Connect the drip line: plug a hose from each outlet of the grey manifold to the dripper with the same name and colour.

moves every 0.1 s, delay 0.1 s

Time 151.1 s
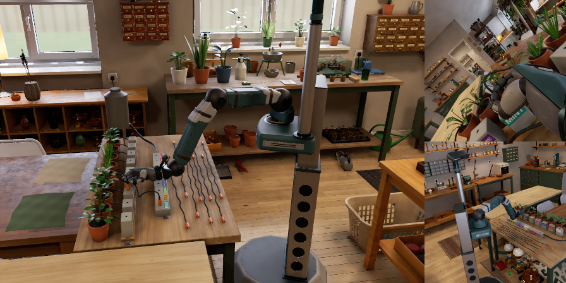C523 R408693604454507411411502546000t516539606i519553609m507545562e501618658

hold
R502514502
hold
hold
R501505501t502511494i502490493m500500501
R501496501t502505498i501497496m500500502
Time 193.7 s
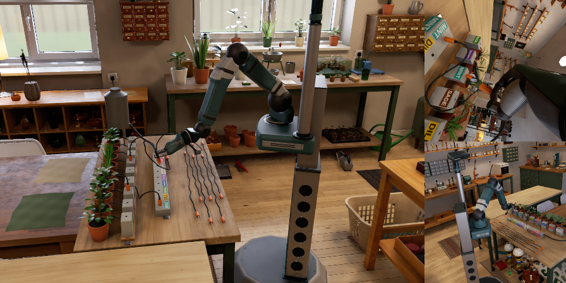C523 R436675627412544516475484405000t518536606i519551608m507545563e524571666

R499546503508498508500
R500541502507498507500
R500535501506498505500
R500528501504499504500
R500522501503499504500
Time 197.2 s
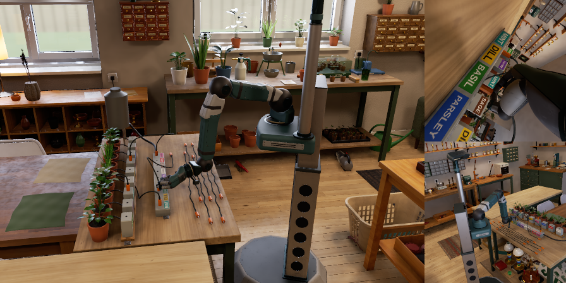C523 R436707628404524517482497402000t517536606i519552608m507545563e506605657

Ri503488493
hold
hold
Rt502511494
hold
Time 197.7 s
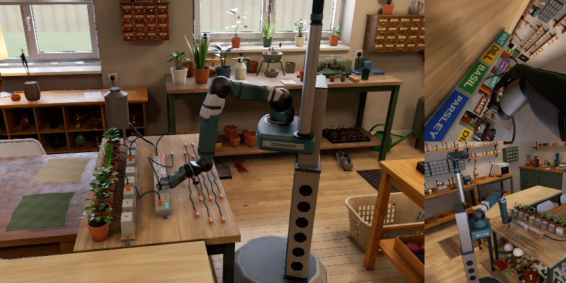C523 R436707628404524517482497402000t517536606i519552608m507545563e506605657

hold
hold
hold
hold
hold
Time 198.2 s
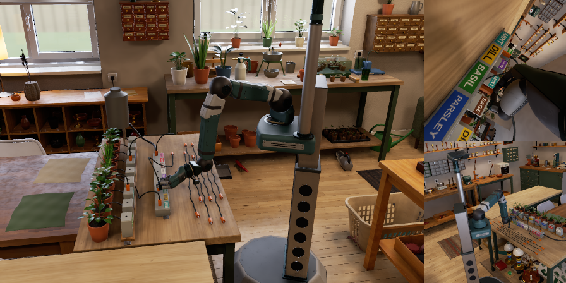C523 R436707628404524517482497402000t517536606i519552608m507545563e506605657

hold
hold
hold
hold
hold
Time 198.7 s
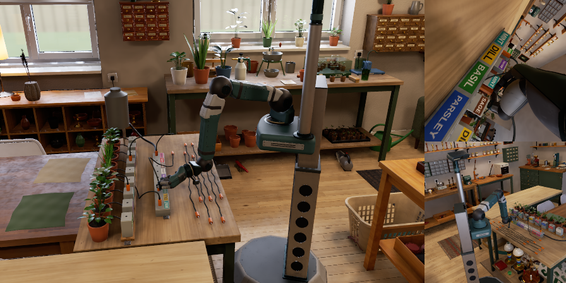C523 R436707628404524517482497402000t517536606i519552608m507545563e506605657

hold
hold
hold
hold
R500503501
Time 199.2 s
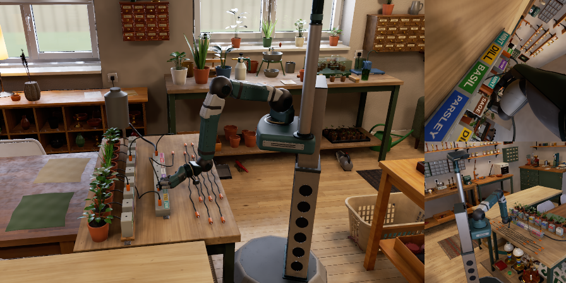C523 R436707628404524517482497402000t517536606i519552608m507545563e506605657

R501496500t502509495i502492494m500500502
R505493499t501503498i500500498m500500504
R512492498500499501500t500498499i499507499m500497508
R518489497500498501500t500497500i499508500m499499508
R520487497500498500500i499508501
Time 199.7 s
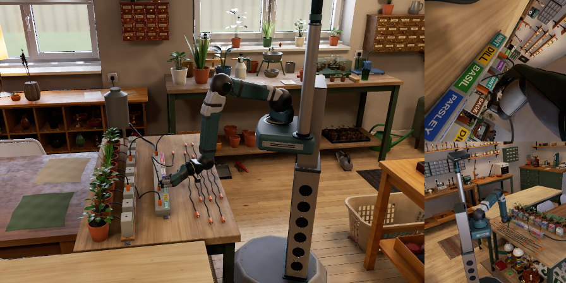C523 R439704627404524515484498401000t518536605i519556607m507543568e507602656

R513479498i499504501m500501504
R505467500i500501500
R501454500500500499500m500500502
R500445500499500498500
R499438502499501498500
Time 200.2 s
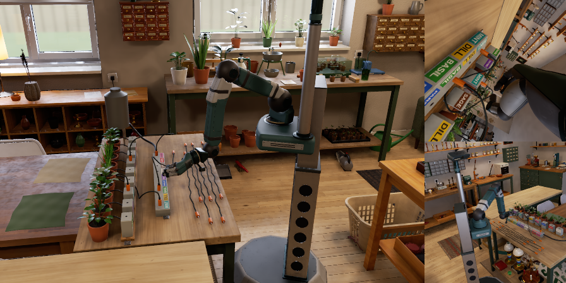C523 R443688626404526513486498401004t518533606i518561608m506544574e514588658

R499437507499502497500
R499444522498505494500
R498454538496509490500
R497471552495513488500
R497485560494515486500
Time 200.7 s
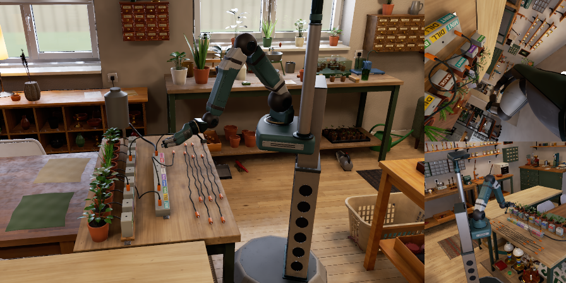C523 R443660638409537521476496403004t518533607i518561608m506544574e532562672

R496493564493517487500
R496495566493518488500
R496497567494518489500
R496498567494518490500
R496499568494518491500
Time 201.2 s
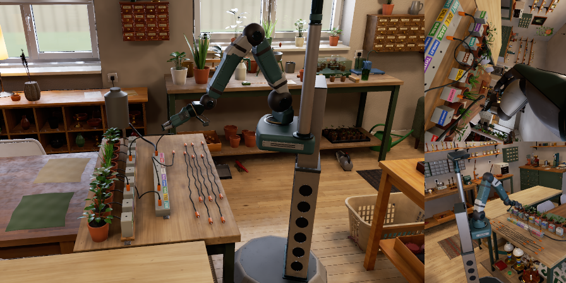C523 R442657671429559539447493415004t518533607i518561608m506544574e542553686

R496499568494519492500
R496499568494519493500
R496500569494519493500
R496501569494518494500
R496503569495518495500
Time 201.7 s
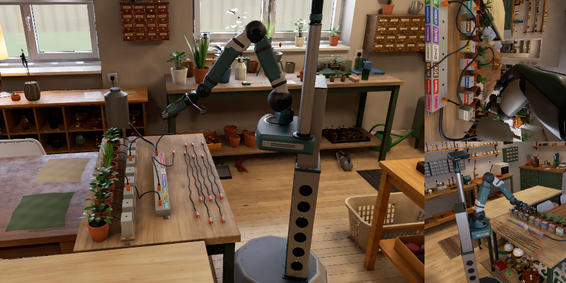C523 R442657705454573551422494438004t518533607i518561608m506544574e545551695

R496510567495517496500
R497521561496515496500
R498539545497511497500
R498555528498507499500
R499564514
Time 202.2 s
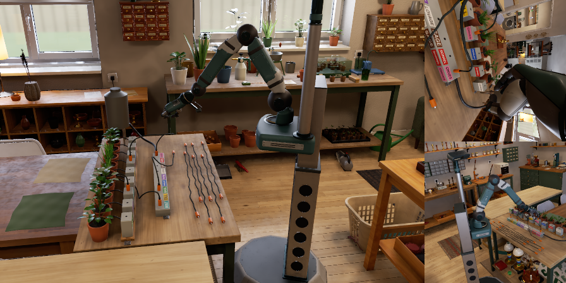C523 R441672734473580554408496461004t518533607i518561608m506544574e532559706

R500565506500501500500
R501562503
R500557502500500500500
R500550501
R500544500
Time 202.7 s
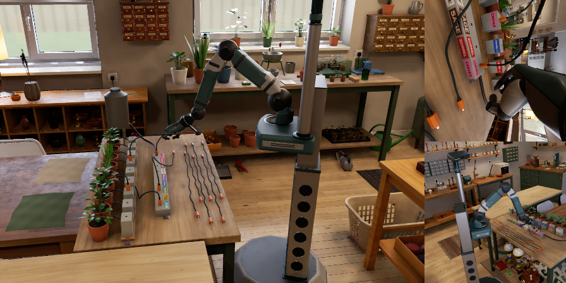C523 R441701736474580554407496462004t518533607i518561608m506544574e515575712

R500537500499500500500
R500530500
R500523500
R500516500500500500500
R501508500
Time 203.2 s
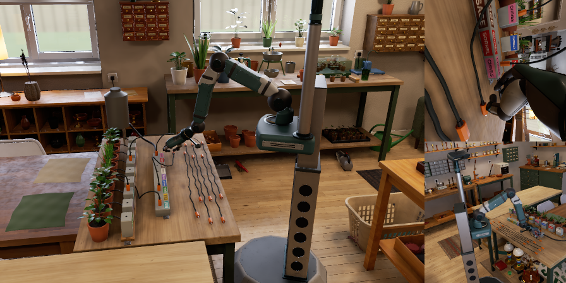C523 R441718736475580554407496463004t518533607i518561608m506544574e505590715

R500502500
hold
R500500500
Rt499494500i499506500
R501500502498502500500t499491501i499509500
R501500503495504499500
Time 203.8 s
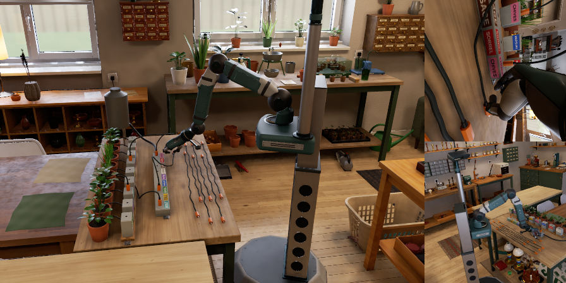C523 R441719736475580554407496463009t517530607i518564608m506544574e505591715

R501500505493506498500t500495500
R502500507492508498500t500498499
R502500507491509498500
R502500507491509498500
R502501506493508498500
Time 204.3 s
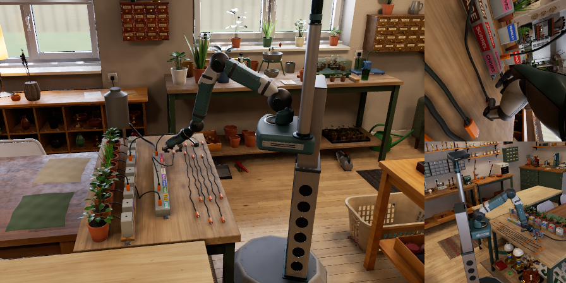C523 R442719739485589544403495478018t517524606i517570608m506544574e506589717

R502501505494506498500
R501500504495505498500
R501500503496504499500
hold
hold
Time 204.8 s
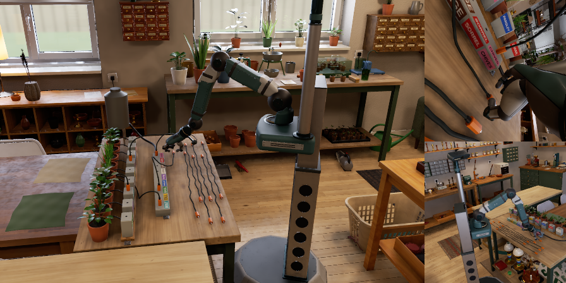C523 R443720741491592538401496487018t517524606i517570608m506544574e507589718

hold
R500508501500500500500t500505500i500495500
R500515501
R500514501i500495500
R500508500i501494500
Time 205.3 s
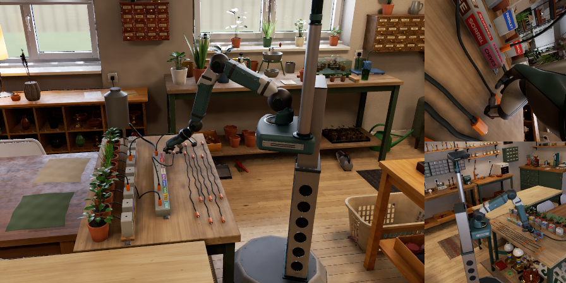C523 R443724741491592538401496487012t517528606i517566608m506544574e506592719

hold
Rt501502500i501494500
Rt501503500i501495500
Rt500503500i500495500
Rt500503500i500495500
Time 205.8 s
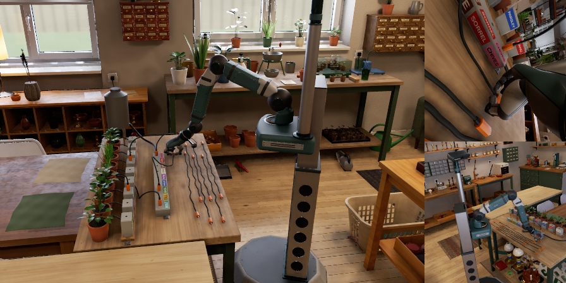C523 R443724741491592538401496487005t518531606i519559608m506544574e505593719

Rt500503500i500495500
Rt500504500i501495500
Rt500504500i501495500
Rt500499500i500499500
Rt501506496i501493496m500500498
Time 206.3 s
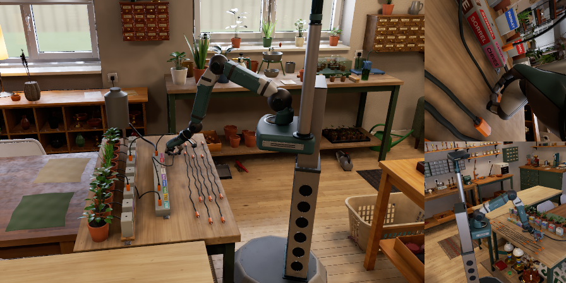C523 R443724741491592538401496487000t518535607i519554608m506544574e505593719

Rt501513493i502488492m500500497
Rt502518490i503484489m500500497
Ri503485490m500500497
R500499500499501500500m500500497
R500492499498502501500t502512493i502488492m500500497
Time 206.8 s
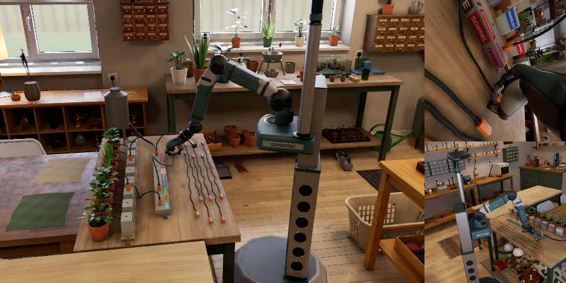C523 R443725741491592538401496487000t518537606i520552607m506544570e505593719

R500482499497504503500t501508496i501491495m500500497
R500470498495506505500t501507497i501492496m500500497
R500460497493508506500m500500497
R500449496491510508500m500500497
R500441495489512509500
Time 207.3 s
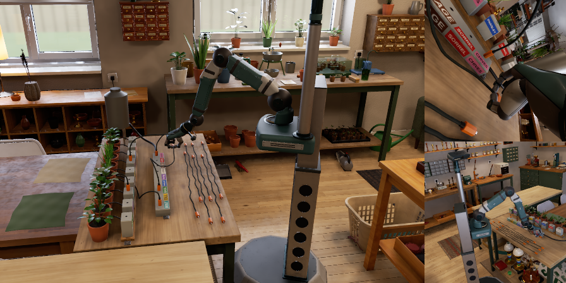C523 R443710739488594530401488498000t518536606i521552608m506544566e510584717

R500437494488513510500t501509495i500491494m500501498
R499438490487512510500t501511494i500489493
R498443478487509510500t501513493i501488492
R496451466487505510500t502514492i502486491
R494462453488501509500t502516491i502485490
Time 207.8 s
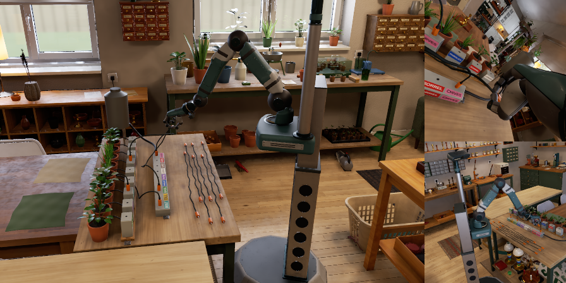C523 R441677729472596510407471523000t517536606i520552608m506545563e530561708

R492472445489498507500t502517490i503484489
R491478441489496506500i503484488
R491479440489495506500
R491478438489495505500t503517490
R492479439489495505500
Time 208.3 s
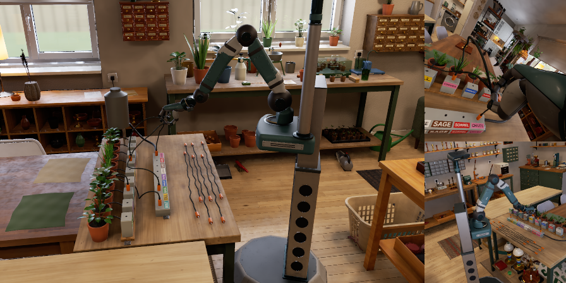C523 R437665702462592491409465524000t517537606i519552608m506545563e536556699

R491479439488495504500
R491479438488495504500
R491479438488495503500
R491479438488495503500
R491482438487495503500
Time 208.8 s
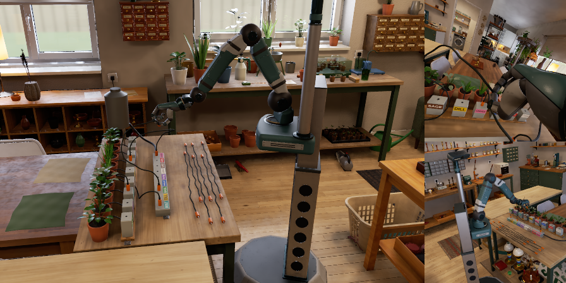C523 R433653670458585469409465524000t517537606i519552608m506545563e539554691

R491485438487495502500
R491492437487495501500
R491499436488494501500
R491506435488494501500
R491511436488495500500
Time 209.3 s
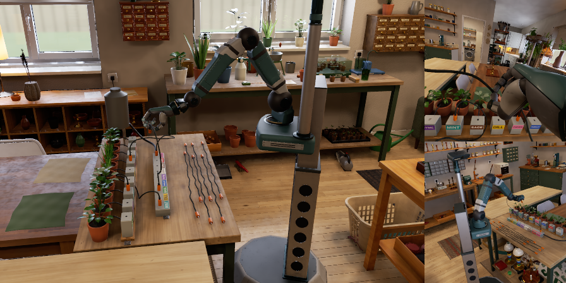C523 R428648637460575447408467523000t517537606i519552608m506545563e535557682

R491513437488495499500
R490513437489495499500
R490514437489495499500
R490514438489496499500
R490514438488496499500
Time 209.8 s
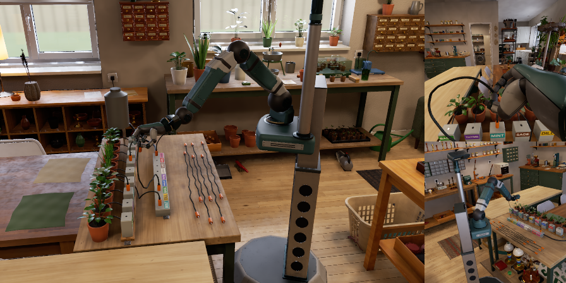C523 R423654603467563430406474520000t517537606i519552608m506545563e525569668

R490514438488496498500
R490514438489496497500
R490515439489497497500
R491521444487498497500
R492528453486499496500
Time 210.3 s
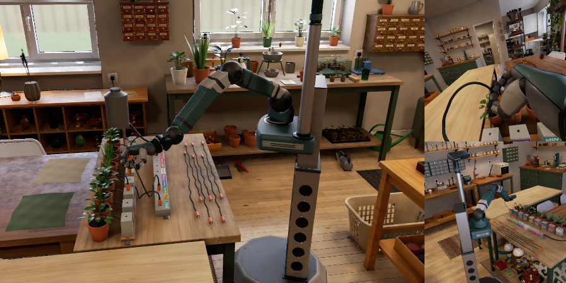C523 R418662566476547415403484519000t517537606i519552608m506545563e516593649

R494536467486500496500
R495542481486502496500
R497542492487502496500
R498538499489502496500
R499532501491502497500t502516491i503485490m500500499
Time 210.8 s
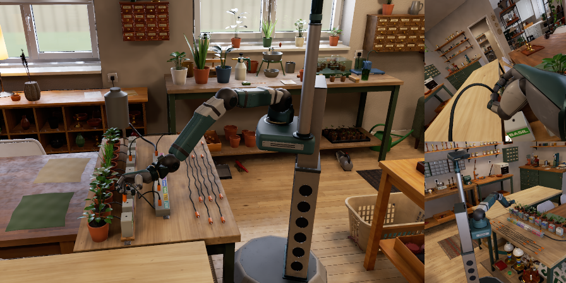C523 R417680555477529407403496522000t517537606i519552608m506545563e512614643

R499527501493502497500t502511494i502489493
R500520501494501498500t501508496i501492495
R500514501496501499500
hold
hold
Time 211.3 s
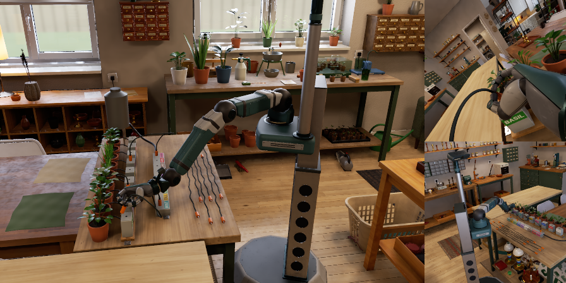C523 R417691555477520405403502524000t518536606i524551608m506545562e511627642

R500500501
Ri496493496
R500500500500500499500
R500500500501500497500i497493495
R500500500502500494500i499492495
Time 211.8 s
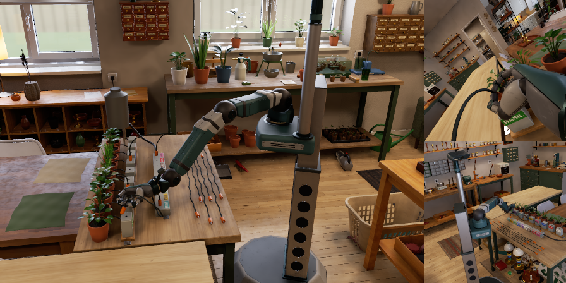C523 R417691555477521405403503525000t517536606i521552609m506545562e511628642

R501500501504501492500i500491494
R501499501505501489500
R500499501506501487500
R500500500507501485500t502510495
R501500500508502485500t502512494i502489493
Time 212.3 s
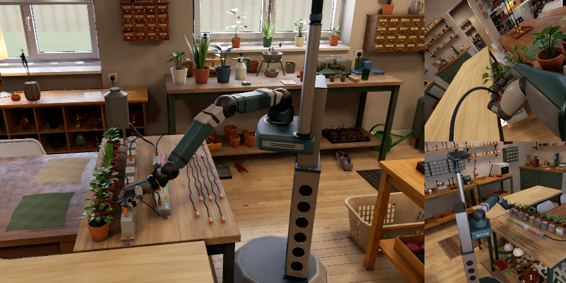C523 R417692556480532407406519527000t516536606i519552608m506545562e511621642

R501499501507502485500t503513493i503488491
R501499501506502487500t503515492i503486490
R500499501506502489500t502513493i502487491
R500500501505501492500t502509496i502491495
R501500501503501494500
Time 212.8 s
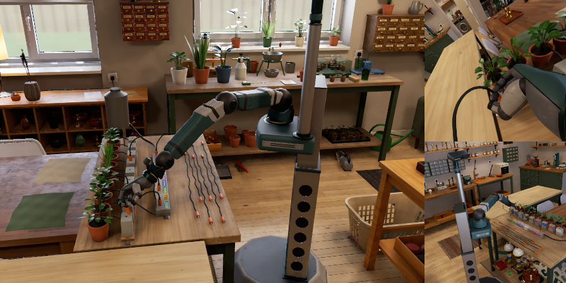C523 R417692556487547413413537533000t517536606i519552608m506545562e512618642

hold
R500499500501500499500
hold
hold
R500500500499499503500
